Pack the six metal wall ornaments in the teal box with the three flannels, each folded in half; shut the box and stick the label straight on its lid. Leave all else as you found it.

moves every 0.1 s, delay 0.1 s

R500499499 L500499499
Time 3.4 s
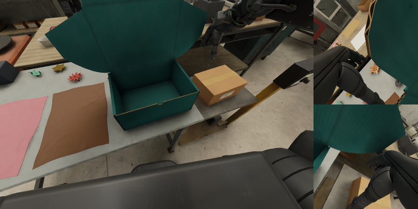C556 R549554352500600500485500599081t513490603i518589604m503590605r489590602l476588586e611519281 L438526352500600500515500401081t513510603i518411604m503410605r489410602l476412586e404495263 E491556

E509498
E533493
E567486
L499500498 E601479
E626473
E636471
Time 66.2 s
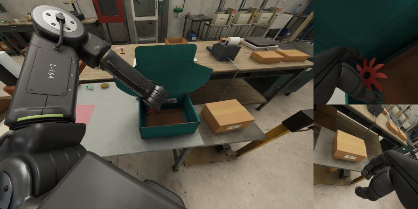C549 R620580265500600500541500591025t513521604i518558605m503557605r489558602l477560591e614560172 L495610340500600500525500403066t512501605i521420605m505424605r491464547l482465542e441520325 E525548

L498538499
L499537499
L499535499e510530510
L499532499e507528509
L498527499
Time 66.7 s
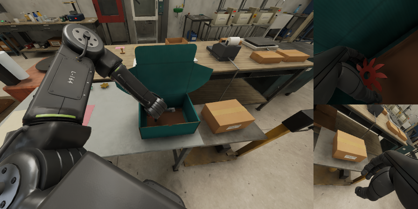C549 R620580265500600500541500591025t513521604i518558605m503557605r489558602l477560591e614560172 L495623340500600500525500403066t512501605i521420605m505424605r491464547l482465542e446528329 E525548

L498523499
L498519499t503483501i498513501
L499517499
L499515500
L499514500
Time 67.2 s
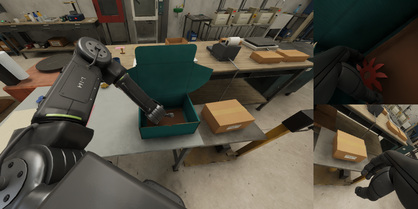C549 R620580265500600500541500591025t513521604i518558605m503557605r489558602l477560591e614560172 L495632340500600500525500403066t514501605i520420605m505424605r491464547l482465542e448537331 E525548

L499513500
L499511499
L499509499t500482500
L499506499
L499503500
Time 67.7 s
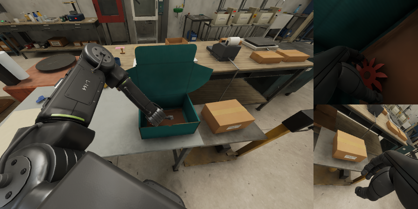C549 R620580265500600500541500591025t513521604i518558605m503557605r489558602l477560591e614560172 L495637340500600500525500403066t513501605i520419605m505424605r491464547l482465542e449541332 E525548

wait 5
L498500500
hold
hold
hold
Lt501489501i499508501m500501500
Lt500497500i500502500m500501500
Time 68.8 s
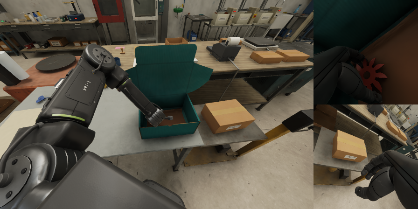C549 R620580265500600500541500591025t513521604i518558605m503557605r489558602l477560591e614560172 L495637340500600500525500403066t512501605i520419605m505424605r491464547l482465542e449541332 E525548

Lt500501500i500499500m500499500
Lt500501500i500499500m500498500
Lt500501500i500498500m500497500
Lt500502500i500498500m500497500
Lt500506500i500497501m500491500r500500501l500500501
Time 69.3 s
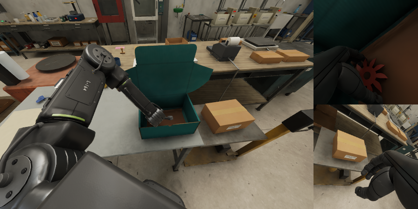C549 R620580265500600500541500591025t513521604i518558605m503557605r489558602l477560591e614560172 L495637340500600500525500403072t512504604i520416605m505422605r491464547l482465542e449541332 E525548

Lt500507499i500497500m500490500r501503503l500502504
Lt500504500i500497500r500502505l500501503
Lr500501503l501501505
Lr500500502
Lr500499503l501501503
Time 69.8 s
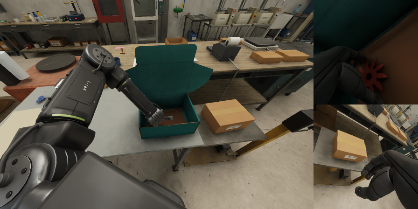C549 R620580265500600500541500591025t513521604i518558605m503557605r489558602l477560591e614560172 L495637340500600500525500403081t512510603i520412605m505412605r491466551l482466547e449541332 E525548

Ll500501502
Lr500500503l500500501
Ll500500501
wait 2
L499498499
L499495499
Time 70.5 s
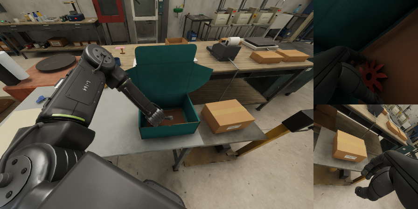C549 R620580265500600500541500591025t513521604i518558605m503557605r489558602l477560591e614560172 L495637340500600500525500403081t512509603i520412605m505412605r492466555l482467550e449541332 E525548

L499490499e502492498
L499486500
L499480500
L499474499
L499467499
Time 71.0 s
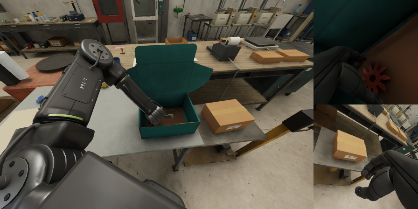C549 R620580265500600500541500591025t513521604i518558605m503557605r489558602l477560591e614560172 L495632340500600500525500403081t512509603i520412605m505412605r492466555l482467550e448538331 E525548

L499462500500501500500
L499458500500502501500e486471491
L499455499500503501500e485468489
L499453499500503500500e484468487
L499453499500503500500e482470486
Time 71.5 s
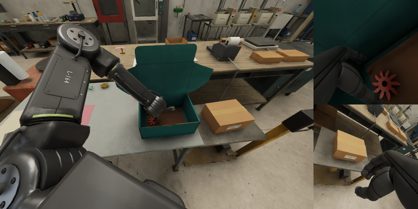C549 R620580265500600500541500591025t513521604i518558605m503557605r489558602l477560591e614560172 L495616340500600500523500403081t512509603i520412605m505412605r492466555l482467550e442526327 E525548

L499455499500503500500e482473485
L499460499e484479487
L499469499500502500500e488483489
L499478499
L499487500
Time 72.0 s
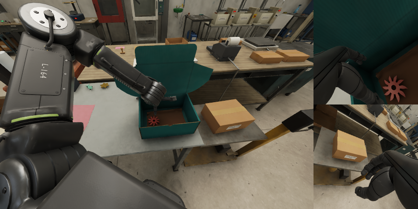C549 R620580265500600500541500591025t513521604i518558605m503557605r489558602l477560591e614560172 L495601340500600500519500402081t512509603i520412605m505412605r492466555l482467550e436517323 E525548

L499493500
hold
hold
hold
L496500499500502500500t500495501i500503501m500502500
L493500500500503500500i500505501m500505500
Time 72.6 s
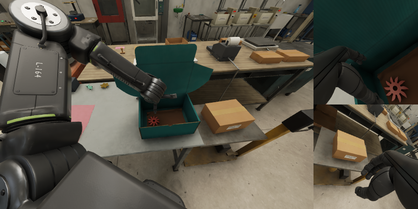C549 R620580265500600500541500591025t513521604i518558605m503557605r489558602l477560591e614560172 L495600340500600500519500402081t512509604i520412605m505412605r492466555l482467550e435516322 E525548

L487500500500507500500
L482501501500510500500t500497501i499500500m500501500
L475501502500513500500t500491501i500502500m500503500r500500499l500500499
L471501502500515500500t500498500i500501500m500501500r500500501l501500500e450517486
L468502502500517500500t500492501i500505501m500505500r500500499l500500499e442527482
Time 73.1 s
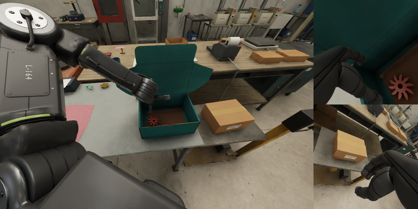C549 R620580265500600500541500591025t513521604i518558605m503557605r489558602l477560591e614560172 L489600341500600500508500400070t512500605i520417606m505417605r492466555l482467550e427518320 E525548

L468502502500518500500t500505499i500500499m500500499r500500501l500500501e438537478
L467502502500518500500m500499500e437543472
L467501502500518500500i500498499m500498500e438549466
L467502502500518500500e442553461
L466503501500518500500e447557456
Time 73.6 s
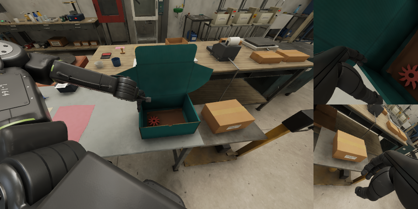C549 R620580265500600500541500591025t513521604i518558605m503557605r489558602l477560591e614560172 L476601342500600500482500402074t512504604i520417605m505417605r492466556l482467551e399535308 E525548

L465504501501518500500e454560452
L463505500501517500500e461561448
L460506499501517500500e468557444
L458507498500517500500e473547442
L455508497500517500500e479533443
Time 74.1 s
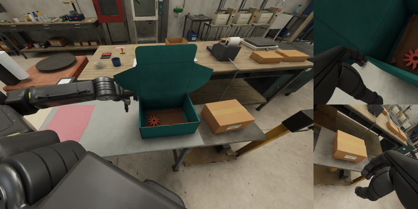C549 R620580265500600500541500591025t513521604i518558605m503557605r489558602l477560591e615560172 L464602343500600500462500408074t512504604i520417605m505417605r492466556l482467551e386554293 E525548

L454508497501517501500
L454508497501517501500
L455507497501517501500
L459506497500516500500
L463506498500514500500
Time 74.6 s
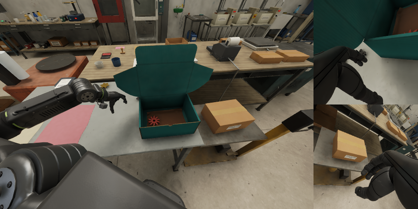C549 R620580265500600500541500591025t513521604i518558605m503557605r489558602l477560591e615560172 L445606342500600500440500420074t512504604i520417605m505417605r492466556l482467551e380566269 E525548

L472505499500511500500
L480503499501508501500
L488502499
hold
hold
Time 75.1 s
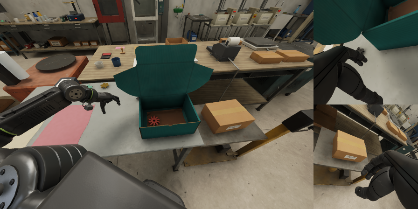C549 R620580265500600500541500591025t513521604i518558605m503557605r489558602l477560591e615560172 L438607341500600501432500427074t512504604i520417605m505417605r492466556l482467551e379567264 E525548

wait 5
L501500499
hold
hold
hold
L500499499
Le501504500
hold
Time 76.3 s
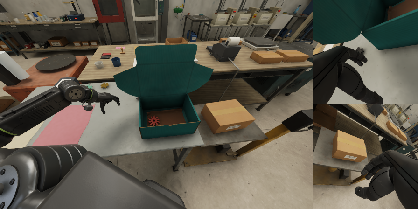C549 R620580265500600500541500591025t513521604i518558605m503557605r489558602l477560591e615560172 L437607341499600501432500427074t512504604i520417605m505417605r492466556l482467551e379567264 E525548

B501504500
B503513500
B506527499
L496502502499500499500 B508540499
B511551498
